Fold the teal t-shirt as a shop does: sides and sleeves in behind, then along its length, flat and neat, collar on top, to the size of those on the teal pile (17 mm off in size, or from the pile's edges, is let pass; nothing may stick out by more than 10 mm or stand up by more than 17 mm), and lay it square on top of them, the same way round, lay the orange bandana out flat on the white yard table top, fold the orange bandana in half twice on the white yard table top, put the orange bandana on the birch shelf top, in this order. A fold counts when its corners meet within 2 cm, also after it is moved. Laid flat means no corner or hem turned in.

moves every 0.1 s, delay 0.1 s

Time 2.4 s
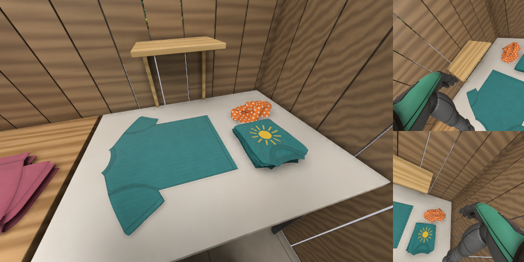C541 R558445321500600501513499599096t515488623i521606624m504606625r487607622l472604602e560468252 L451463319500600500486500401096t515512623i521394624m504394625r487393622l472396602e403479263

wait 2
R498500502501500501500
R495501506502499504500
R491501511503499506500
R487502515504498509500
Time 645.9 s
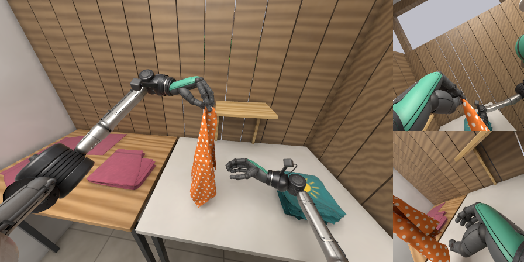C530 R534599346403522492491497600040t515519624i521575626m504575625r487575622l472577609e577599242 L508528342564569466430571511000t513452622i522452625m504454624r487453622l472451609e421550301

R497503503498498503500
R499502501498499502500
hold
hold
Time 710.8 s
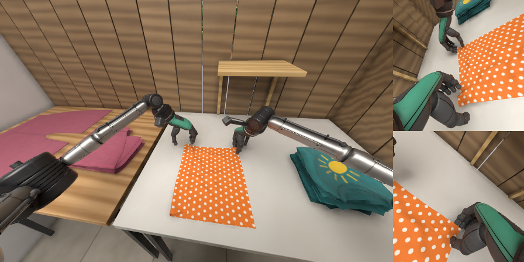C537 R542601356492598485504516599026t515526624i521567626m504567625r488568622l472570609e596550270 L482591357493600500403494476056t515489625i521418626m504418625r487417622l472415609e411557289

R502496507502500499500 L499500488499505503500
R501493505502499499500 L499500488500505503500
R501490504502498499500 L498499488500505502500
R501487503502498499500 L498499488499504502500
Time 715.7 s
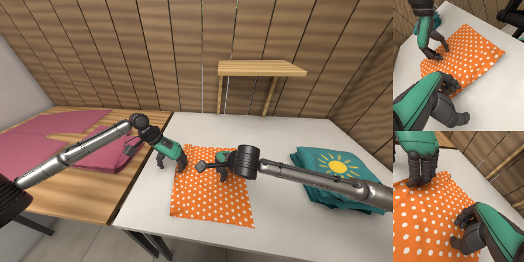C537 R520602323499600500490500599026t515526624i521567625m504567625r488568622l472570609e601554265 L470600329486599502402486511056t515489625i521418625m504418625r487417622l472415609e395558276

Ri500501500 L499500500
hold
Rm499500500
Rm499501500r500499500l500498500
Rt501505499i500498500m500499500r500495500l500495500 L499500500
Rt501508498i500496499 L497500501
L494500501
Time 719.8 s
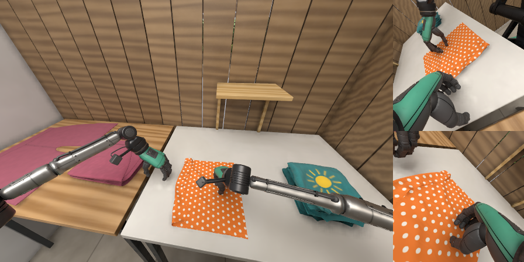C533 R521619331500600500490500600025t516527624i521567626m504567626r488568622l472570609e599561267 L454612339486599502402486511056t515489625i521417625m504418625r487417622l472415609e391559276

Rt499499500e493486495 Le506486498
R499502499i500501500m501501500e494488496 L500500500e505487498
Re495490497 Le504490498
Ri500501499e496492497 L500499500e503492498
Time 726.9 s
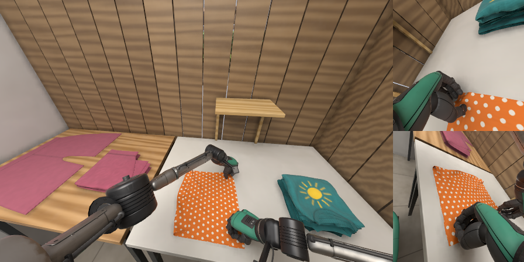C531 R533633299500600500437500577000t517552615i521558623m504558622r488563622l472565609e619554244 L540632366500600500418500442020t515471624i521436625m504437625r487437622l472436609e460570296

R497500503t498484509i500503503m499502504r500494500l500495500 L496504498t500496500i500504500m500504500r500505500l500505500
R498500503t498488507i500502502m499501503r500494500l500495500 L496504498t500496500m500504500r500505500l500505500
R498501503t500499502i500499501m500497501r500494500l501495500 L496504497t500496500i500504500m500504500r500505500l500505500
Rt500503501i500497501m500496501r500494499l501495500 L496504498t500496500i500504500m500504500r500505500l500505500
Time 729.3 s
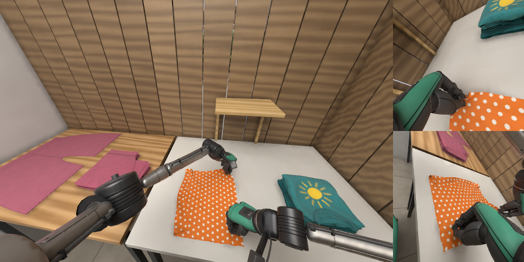C531 R530624301500600500437500577000t514545623i522552626m504549625r488551622l472553609e619552246 L537624365501600500418500442000t516461625i522448626m505449626r487453622l472451609e453569297

hold
Rt500500499i499498499
L500499500
Rt500503499
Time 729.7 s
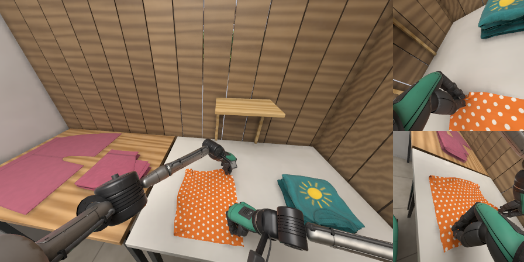C531 R530624301500600500437500577000t514542623i522550625m504550625r488551622l472553609e619552246 L537624365501600500418500442000t516461625i522448626m505449626r487453622l472451609e453569297

R501500500t501502499i501504501m500501500r500501500l500501500
R502500500t501493501i502510502m499508501r499509501l499508501
R503500500501501501500t500483501i502519502m500519503r500513500l499515501
R503501500t500479500i502521501m500519500r500515500l500518500
R503502500501501501500t500485500i500516500l501512499
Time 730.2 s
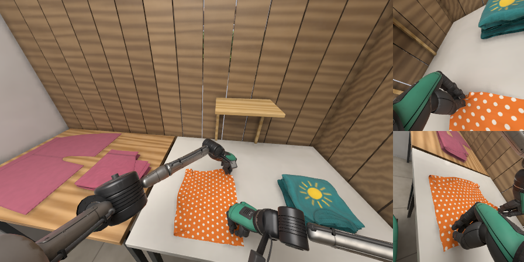C531 R531624301500600500437500578007t514536624i523557627m503559626r487559622l471560610e619552245 L537624365501600500418500442000t516461625i522448626m505449626r487453622l472451609e453569297

R503503500t501493500i498508499r500509500l501507499
R503504500501501500500i498503499
R502505500501501500500
R501505500501501501500i500500499
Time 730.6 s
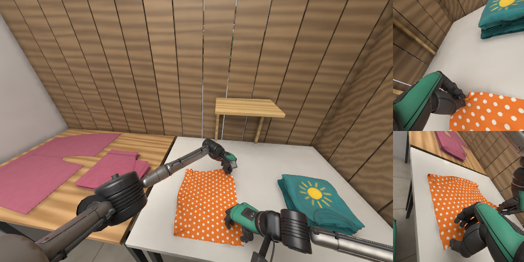C531 R532625301499600501438498578035t514521624i522572627m503571625r488571622l472573609e620552244 L537624365501600500418500442000t516461625i522448626m505449626r487453622l472451609e453569297

R500504500501501501500
R500505500t501501500i499499499m501500500
R500507500
R500508500
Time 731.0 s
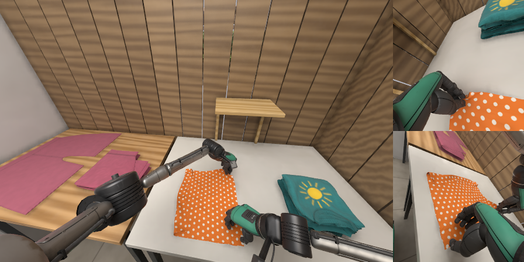C531 R533627301498600503439497579035t514521624i522572625m504571625r488572622l472574609e620553243 L537624365501600500418500442000t516461625i522448626m505449626r487453622l472451609e453569297

R500508500
R500508499
R500508499
R500506500
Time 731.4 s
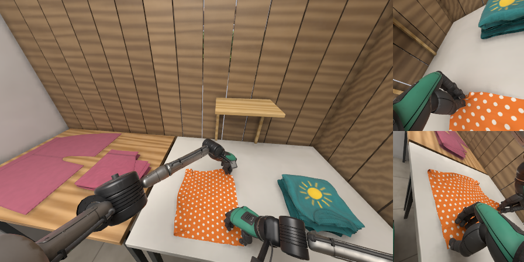C531 R533631301498600503439497579034t515522624i521571625m504571625r488572622l472574609e619555243 L537624365501600500418500442000t516461625i522448626m505449626r487453622l472451609e453569297

R500505500
hold
hold
R500504500t500501501
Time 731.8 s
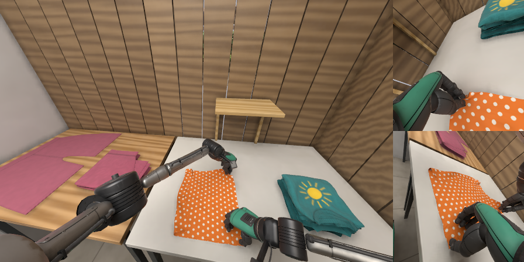C531 R533632302498600503439497579035t515522624i521571625m504571625r488572622l472574609e619556244 L537624365501600500418501442000t516461625i522448626m505449626r487453622l472451609e453569297

hold
Rt501501501
Rt501502500i500499500m500498500r500497500l500498500
R500505501t501505500i500496500m500495500r500494500l500495500
Rl500495500
R499505502t501501500i500496500m500495500r500494500l500495500
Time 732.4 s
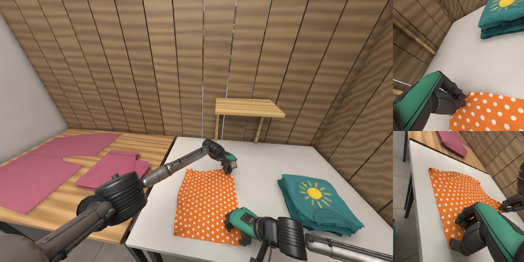C531 R532632302498600502439497579033t514522624i521570625m504569625r488569622l472572609e619556244 L537624365501600500418500442000t516461625i522448626m505449626r487453622l472451609e453569297

R499505503i500496500m500495500r500494500l500495500
R499505503i500496500m500495500r500494500l500495500
Rt501502500i500496500m500495500r500494500l500495500
R500505502i500496500m500495500r500494500l500495500
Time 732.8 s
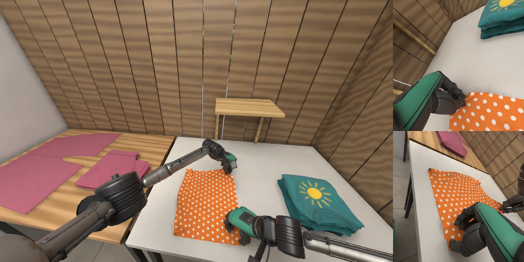C531 R532632302498600502439497579030t514519625i521565625m504563625r487562622l472565609e618556245 L537624365501600500418500442000t516461625i522448626m505449626r487453622l472451609e453569297

R499505502i500496500m500495500r500494500l500495500
R499505503i500496500m500495500r500494500l500495500
R499505503i500496500m500495500r500494500l500495500
Ri500496500m500495500r500494499l501495500
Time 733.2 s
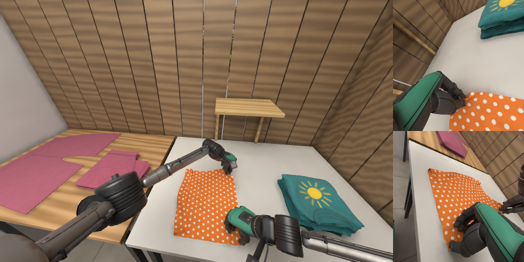C531 R531632303499600502439497579026t514517625i521560625m504557625r487554622l472559609e618556246 L537624365501600500418501442000t516461625i522448626m505449626r487453622l472451609e453569297

R500505502i500496500m500495500r500494499l501494500
R500505502i500496500m500495500l500495500
Ri500495500m500495500r500498500l500495500
Ri500495500m500496500
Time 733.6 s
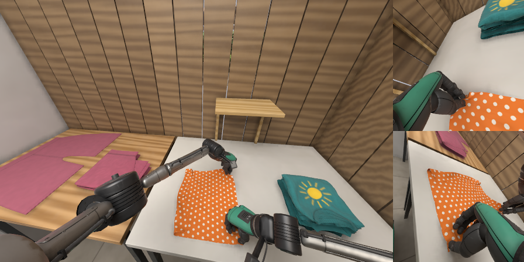C531 R531632303499600502439498579021t514517625i521555625m504551626r487547621l472552609e618556246 L537624365501600500418501442000t516461625i522448626m505449626r487453622l472451609e453569297

Ri500495500
Ri500495499
Rt501516498m500498499
Rt503531493i499490496m500494497
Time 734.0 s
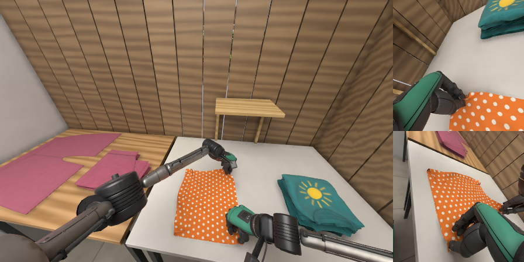C531 R531632303499600502439498579016t514517625i521549625m504547626r487547621l472549609e618556246 L537624365501600500418501442000t516461625i522448626m505449626r487453622l472451609e453569297

Rt505543485i498484492m501491495
Rt505537484i498483491m501491495
Ri498482490
Ri497482490
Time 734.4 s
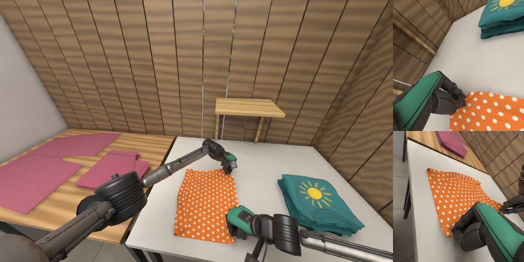C531 R531633303498600503439497579000t514543620i521545624m504542623r487547621l472549609e618557246 L537624365501600500418500442000t516461625i522448626m505449626r487453622l472451609e453569297

R500501500
R499499500t505525487
R499495500
R498490500
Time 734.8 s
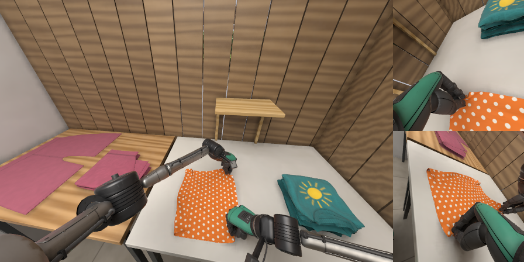C531 R531632303498600503439497579000t514543620i521546624m504543624r487547621l472549609e618557246 L537624365501600500418500442000t516461625i522448626m505449626r487453622l472451609e453569297

R498487500t505525487
R498486500e501492503
R498487500
R498488501m501492495
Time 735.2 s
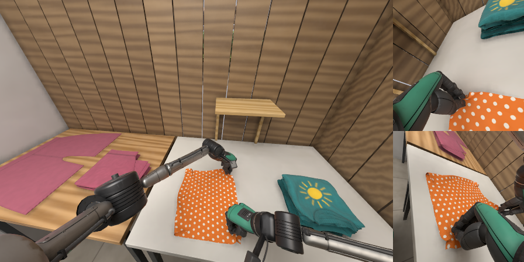C531 R530628303498600503439497579000t514544620i522547624m504544624r487547621l472549609e618555246 L537624365501600500418500442000t516461625i522448626m505449626r487453622l472451609e453569297

R499492500
R500495500i497483490m501496495r500504500l500504500
Rt505525486
Rt504520489i498486492m500497496
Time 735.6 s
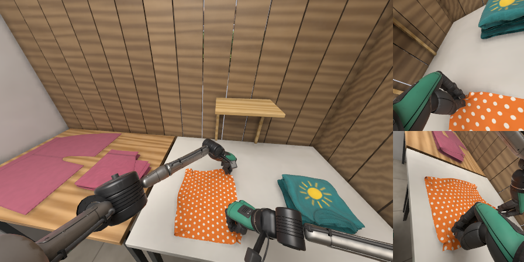C531 R530624303498600503439497579000t514545620i522547625m505545624r487548621l473550609e619553246 L537624365501600500418500442000t516461625i522448626m505449626r487453622l472451609e453569297

Rt502511494i498490495m499498498
Rt501504497i499493497m499499500
R501500498500497500500t501499499i501497499m499503501r500503501l499503500
R502500496500494500500t500489502i502509502m498513503r500509501l498509501
